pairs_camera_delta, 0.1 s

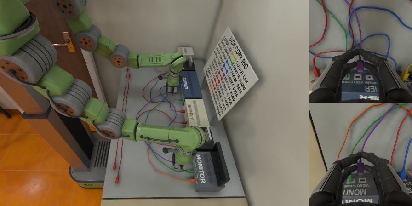R 111 283 823, -10 63 77, 2 -78 63, 0, tips 19 -2 146, 18 7 147, -18 14 146, -18 -15 146. L 103 -72 1112, -7 63 77, -3 -78 63, 0, tips 19 2 147, 18 -7 148, -18 -15 146, -18 15 146. Base. Camera 1677, 2 -63 -77

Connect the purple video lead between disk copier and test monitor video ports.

R: position x=+21 y=+7 z=+10 rotation rx=+0.1 ry=-1.5 rz=-2.4 thumb thumb_x=+0 thumb_y=+34 thumb_z=-26 index index_x=+0 index_y=-48 index_z=-42 middle middle_x=+0 middle_y=-46 middle_z=-34 ring ring_x=+0 ring_y=+47 ring_z=-34 | L: position x=+21 y=+12 z=+6 rotation rx=+0.0 ry=+2.0 rz=+1.8 grip=+1 thumb thumb_x=+0 thumb_y=-35 thumb_z=-26 index index_x=+0 index_y=+48 index_z=-43 middle middle_x=+0 middle_y=+47 middle_z=-34 ring ring_x=+0 ring_y=-45 ring_z=-33 | base forward=+0 left=+0 turn_left=+0.0
